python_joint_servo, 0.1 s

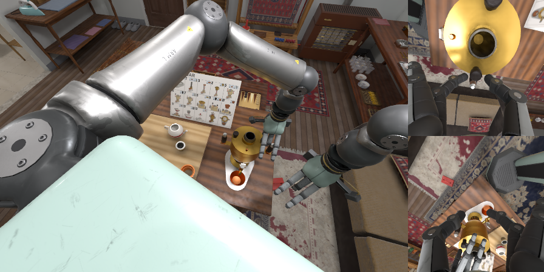R joints 106 32 -115 122 -70 3 18, 423 -139 341, -1 0 -100, -94 35 1, 40, tips 0 -30 145, 23 103 129, 0 28 147, -23 102 129. L joints 96 8 -117 80 -64 10 9, 558 29 276, 0 0 -100, 90 43 0, 30, tips 0 25 145, 23 -99 133, 0 -23 146, -23 -101 130. Torso joints 904. Base. Head 35 58. Camera 109 35 875, 43 31 -85, 57 -82 0
right.servo_j([1.848, 0.565, -1.999, 2.133, -1.213, 0.057, 0.316])
right.gripper.move(0.040)
right.move_thumb(0.000, -0.030, 0.145)
right.move_index(0.023, 0.103, 0.129)
right.move_middle(0.000, 0.028, 0.147)
right.move_ring(-0.023, 0.102, 0.129)
left.servo_j([1.675, 0.138, -2.050, 1.394, -1.124, 0.179, 0.152])
left.gripper.move(0.030)
left.move_thumb(0.000, 0.025, 0.145)
left.move_index(0.023, -0.099, 0.133)
left.move_middle(0.000, -0.023, 0.146)
left.move_ring(-0.023, -0.101, 0.130)
torso.move(0.904)
base.move(0.000, 0.000, 0.000)
head.move(0.610, 1.013)

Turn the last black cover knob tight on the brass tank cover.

right.servo_j([1.849, 0.566, -1.999, 2.134, -1.214, 0.059, 0.316])
right.gripper.move(0.041)
right.move_index(0.023, 0.102, 0.129)
right.move_middle(0.000, 0.028, 0.146)
left.servo_j([1.636, 0.150, -1.982, 1.376, -1.185, 0.139, 0.554])
left.move_thumb(0.000, 0.026, 0.145)
left.move_index(0.023, -0.103, 0.129)
left.move_ring(-0.023, -0.102, 0.130)
